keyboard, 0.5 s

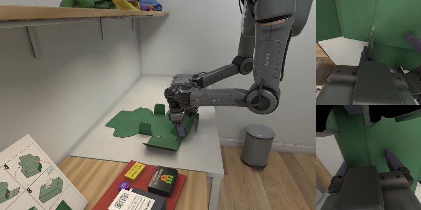R 142 564 910, -5 98 -20, -95 2 32, 93. L 106 532 807, 20 98 -6, 31 0 95, 6. Base. Camera 582, -1 42 91, 100 3 0

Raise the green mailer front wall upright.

L> s1 z35
